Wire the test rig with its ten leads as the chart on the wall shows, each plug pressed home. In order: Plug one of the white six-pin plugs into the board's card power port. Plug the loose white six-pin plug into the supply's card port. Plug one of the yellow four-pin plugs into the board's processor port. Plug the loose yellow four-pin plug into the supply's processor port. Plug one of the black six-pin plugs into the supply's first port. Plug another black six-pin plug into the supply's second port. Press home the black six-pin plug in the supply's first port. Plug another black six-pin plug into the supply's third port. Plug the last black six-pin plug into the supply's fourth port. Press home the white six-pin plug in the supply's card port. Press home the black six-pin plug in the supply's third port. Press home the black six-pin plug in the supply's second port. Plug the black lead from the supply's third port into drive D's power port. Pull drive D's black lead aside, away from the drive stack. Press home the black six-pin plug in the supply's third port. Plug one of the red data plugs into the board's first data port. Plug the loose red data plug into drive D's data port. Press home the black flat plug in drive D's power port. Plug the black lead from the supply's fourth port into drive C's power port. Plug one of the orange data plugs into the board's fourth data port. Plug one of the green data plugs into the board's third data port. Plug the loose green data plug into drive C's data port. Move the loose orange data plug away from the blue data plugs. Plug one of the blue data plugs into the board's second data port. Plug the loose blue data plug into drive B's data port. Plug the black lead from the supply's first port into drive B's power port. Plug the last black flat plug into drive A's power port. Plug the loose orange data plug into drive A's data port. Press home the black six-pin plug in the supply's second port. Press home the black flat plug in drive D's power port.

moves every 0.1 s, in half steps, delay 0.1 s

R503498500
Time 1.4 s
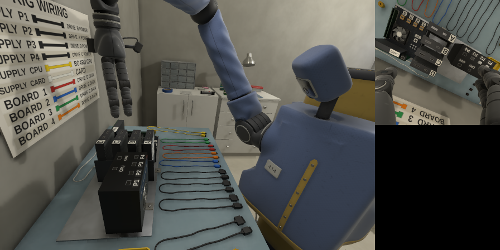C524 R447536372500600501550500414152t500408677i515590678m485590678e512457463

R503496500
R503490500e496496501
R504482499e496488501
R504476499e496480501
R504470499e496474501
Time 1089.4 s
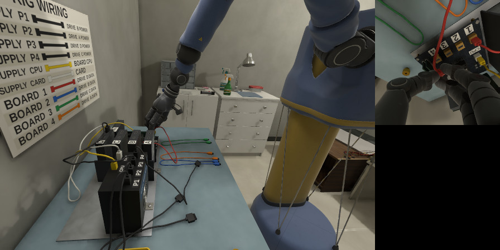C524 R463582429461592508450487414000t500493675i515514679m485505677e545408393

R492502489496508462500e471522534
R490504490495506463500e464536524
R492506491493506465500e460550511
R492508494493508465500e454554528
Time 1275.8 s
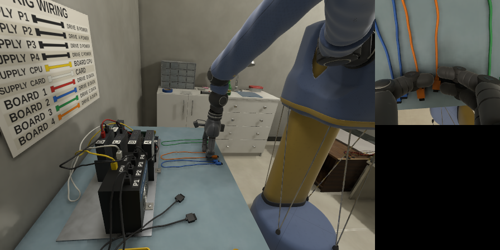C524 R528607419495600501504500600007t500482657i515508660m485515658e562449342

Rt500500501i500499500
Rt500503500i500498499m500499501
Rt500506498i500496498m500497500
Rt500507497i500495497m500496499
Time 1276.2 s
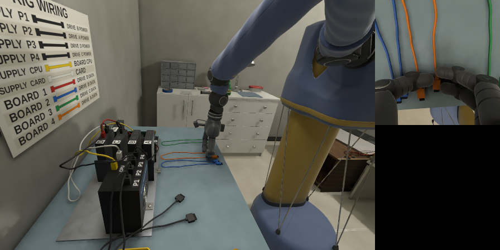C524 R528607419495600501504500600006t500482658i515506660m485515658e562449342

Rt500507497
hold
Rm500496499
hold
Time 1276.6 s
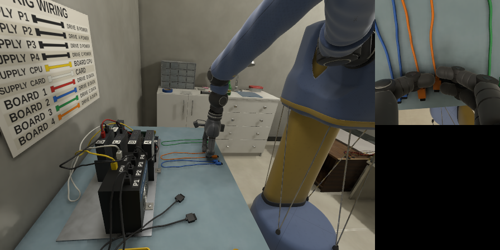C524 R528607419495600501504499600004t500484657i515506659m485515658e562449342

hold
R500502500
R500500500t500505498m500496500
R503494500
R507490502i500495498
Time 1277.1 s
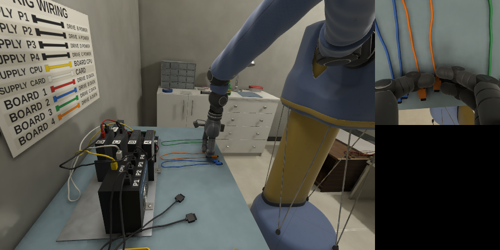C524 R528607419495600501504500600004t500484657i515506660m485515659e562449342

R523488503t500505498
R540488506
R552492508
R556496509
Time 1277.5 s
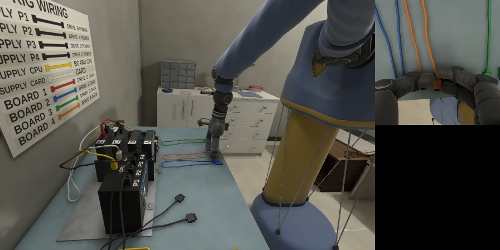C524 R533605419495600501504500600004t500484658i515506660m485516660e564448341

R556496509
R554496506
R551498506e503500497
R547500508
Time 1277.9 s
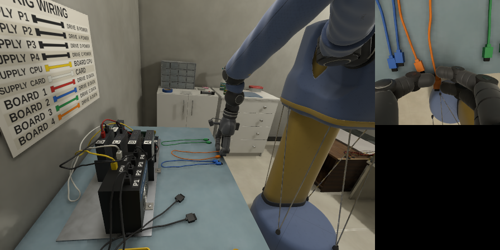C524 R545604421495600501504500600004t500484658i515506660m485516660e565448339

R534504506
R521508502
hold
R504500501
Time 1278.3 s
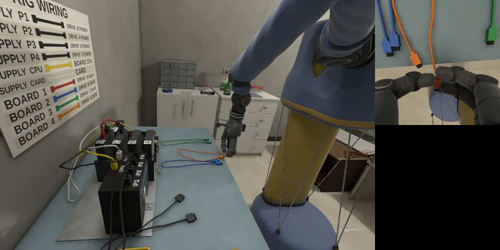C524 R551606421495600500504500600004t500484658i515506660m485516660e565448339

hold
hold
hold
hold
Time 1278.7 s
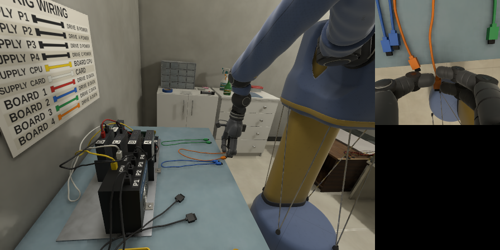C524 R551606421495600500504500600004t500484658i515506660m485516660e565449339

R500498503
hold
hold
hold
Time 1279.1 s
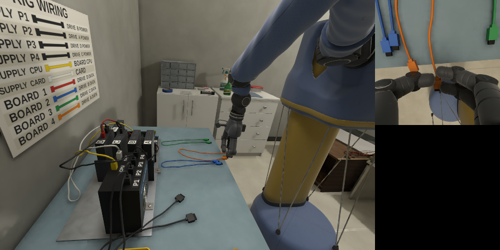C524 R551606421495600500504500600004t500484658i515506660m485516660e565449339

hold
Ri500496497
Rt500500499i500503499m500500499
Rt500495501i500512500m500504500
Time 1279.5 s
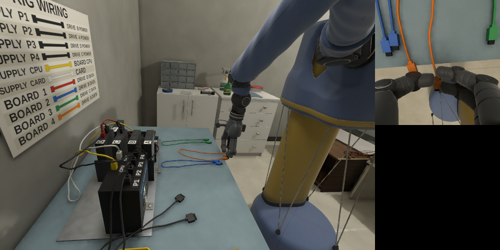C524 R551606421495600501504500600004t500484658i515506660m485516660e565449339

Rt500492502i500515500m500506500
Rt500493501
Rm500504500
hold
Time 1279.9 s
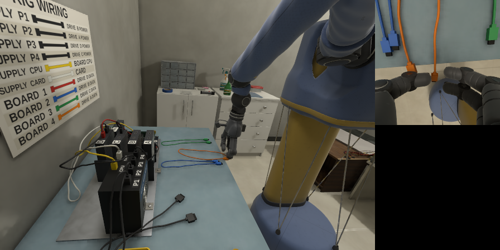C524 R551606421495600501504500600021t500477659i515521660m485521660e565449339

Rm500501500
hold
hold
hold
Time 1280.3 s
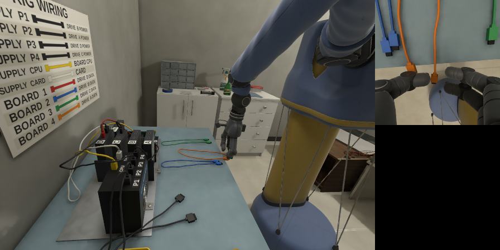C524 R551606421495600500504500600024t500476659i515522660m485522660e565449339

hold
hold
hold
R500504497500500514500
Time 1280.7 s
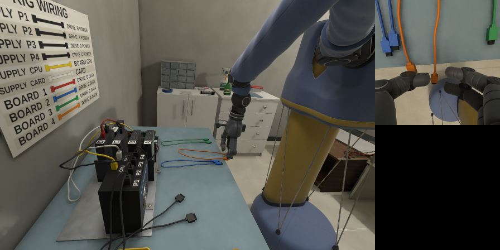C524 R551606421495600500504500600024t500476659i515522660m485522660e565449339

R499510493501500524500
R502512493501500524500
R500512497501500518500
R500514500500500514500
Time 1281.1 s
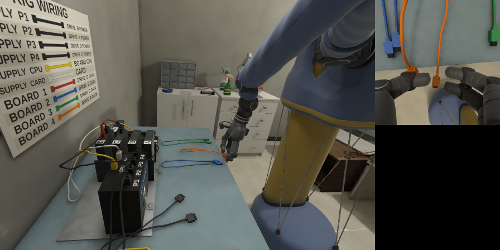C524 R551608420481598501504500600023t500476658i515522660m485522660e569453335

R499512501498502510500
R497508503500502506500
hold
R497500500t500499501
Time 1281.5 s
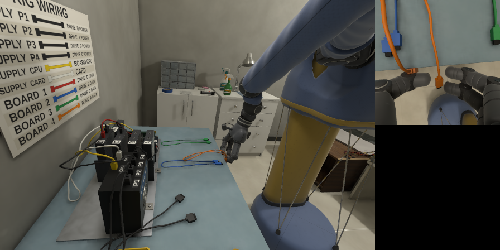C524 R550611420475597501504500600023t500477658i515522660m485522660e570458332

hold
hold
hold
hold
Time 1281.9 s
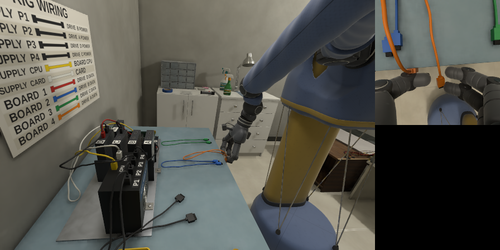C524 R550611419474597501504500600023t500477658i515522660m485522660e571458332

hold
R497500503500502500500t500498501
R497500503498498510500
R497502506495494521500
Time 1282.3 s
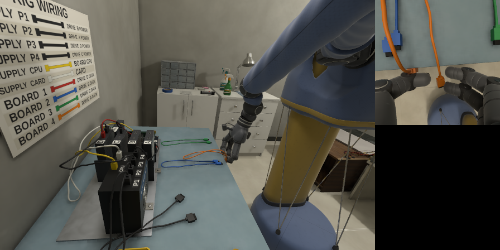C524 R550611420473596500503501600023t500477658i515522660m485522660e571458332

R498500507495492524500e483532505
R500498506497494517500e473510518
R497496506e456464543
R496496504500500503500e438428571
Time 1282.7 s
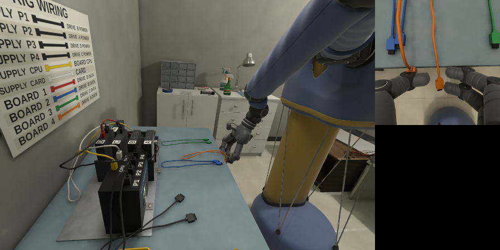C524 R550611420460592496498503600025t500475659i515522660m485522660e566463335

R497498503e431420590
R499498501500500500500e453444566
R500498500t500501500e484478527
Re503496500
